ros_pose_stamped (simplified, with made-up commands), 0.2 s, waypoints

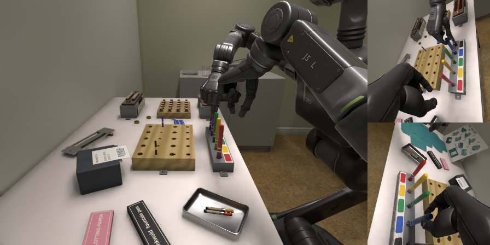R 410 -105 142, 0 -1 -100, 47 88 0, 2, tips 15 36 124, 16 59 125, 7 45 63, -10 41 57, -21 41 52. L 388 133 224, 0 0 -100, -58 81 0, 6, tips 15 -32 124, 16 -62 125, 6 -44 74, -10 -40 66, -21 -39 59. Base. Camera 522 641 402, 1 -92 -39, -100 -1 1
right_pose: {position: {x: 0.4095, y: -0.1054, z: 0.1418}, orientation: {x: 0.240, y: 0.971, z: -0.003, w: 0.002}}
right_gripper: {position: 0.0017}
right_thumb: {thumb_x: 0.0150, thumb_y: 0.0356, thumb_z: 0.1244}
right_index: {index_x: 0.0157, index_y: 0.0594, index_z: 0.1251}
right_middle: {middle_x: 0.0068, middle_y: 0.0452, middle_z: 0.0629}
right_ring: {ring_x: -0.0102, ring_y: 0.0407, ring_z: 0.0572}
right_little: {little_x: -0.0215, little_y: 0.0409, little_z: 0.0519}
left_pose: {position: {x: 0.3877, y: 0.1334, z: 0.2241}, orientation: {x: 0.305, y: -0.952, z: 0.002, w: 0.000}}
left_gripper: {position: 0.0057}
left_thumb: {thumb_x: 0.0149, thumb_y: -0.0321, thumb_z: 0.1243}
left_index: {index_x: 0.0156, index_y: -0.0617, index_z: 0.1254}
left_middle: {middle_x: 0.0065, middle_y: -0.0440, middle_z: 0.0739}
left_ring: {ring_x: -0.0098, ring_y: -0.0401, ring_z: 0.0657}
left_little: {little_x: -0.0210, little_y: -0.0389, little_z: 0.0593}
base: {forward: 0.0000, left: 0.0000, turn_left: 0.000}

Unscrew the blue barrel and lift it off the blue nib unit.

right_pose: {position: {x: 0.4114, y: -0.1058, z: 0.1418}, orientation: {x: 0.076, y: 0.997, z: 0.002, w: 0.003}}
right_gripper: {position: 0.0001}
right_thumb: {thumb_x: 0.0151, thumb_y: 0.0443, thumb_z: 0.1214}
right_index: {index_x: 0.0177, index_y: 0.0504, index_z: 0.1221}
right_middle: {middle_x: 0.0068, middle_y: 0.0453, middle_z: 0.0623}
right_ring: {ring_x: -0.0102, ring_y: 0.0417, ring_z: 0.0562}
right_little: {little_x: -0.0215, little_y: 0.0419, little_z: 0.0509}
left_pose: {position: {x: 0.3876, y: 0.1332, z: 0.2235}, orientation: {x: 0.305, y: -0.952, z: 0.002, w: 0.001}}
left_gripper: {position: 0.0058}
left_thumb: {thumb_x: 0.0148, thumb_y: -0.0320, thumb_z: 0.1244}
left_index: {index_x: 0.0153, index_y: -0.0622, index_z: 0.1258}
left_ring: {ring_x: -0.0099, ring_y: -0.0403, ring_z: 0.0658}
left_little: {little_x: -0.0206, little_y: -0.0389, little_z: 0.0594}
base: {forward: 0.0000, left: -0.0002, turn_left: 0.000}
